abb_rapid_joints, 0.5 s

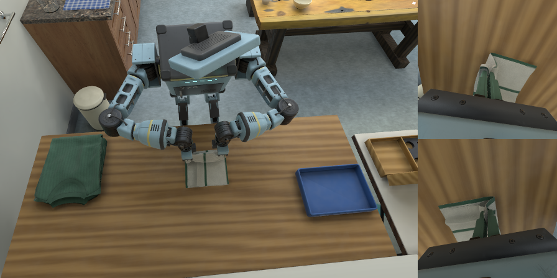R joints 120 29 -95 108 91 -85 -12, 458 -90 74, -4 2 -100, -100 -1 4, 4. L joints 113 26 -84 106 88 -94 -11, 459 71 88, -4 -2 -100, 100 -1 -4, 3. Torso joints 374. Base. Camera 985 -55 1172, -49 6 -87, 12 99 1
T_ROB_R: MoveAbsJ [120.0,29.3,-94.7,107.7,91.5,-84.9,-12.1], vmax, fine, tool0;
T_ROB_R: g_MoveTo 4.4;
T_ROB_L: MoveAbsJ [113.3,26.0,-84.1,105.8,88.0,-93.8,-10.9], vmax, fine, tool0;
T_ROB_L: g_MoveTo 3.3;
Set_torso [373.8];
Set_base [0.0,0.0,0.0];

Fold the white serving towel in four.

T_ROB_R: MoveAbsJ [120.2,30.9,-96.7,116.8,87.7,-83.0,-4.4], vmax, fine, tool0;
T_ROB_R: g_MoveTo 0.8;
T_ROB_L: MoveAbsJ [111.6,27.9,-85.1,116.5,84.8,-93.1,-2.3], vmax, fine, tool0;
T_ROB_L: g_MoveTo 5.5;
Set_base [0.0,-0.1,0.0];
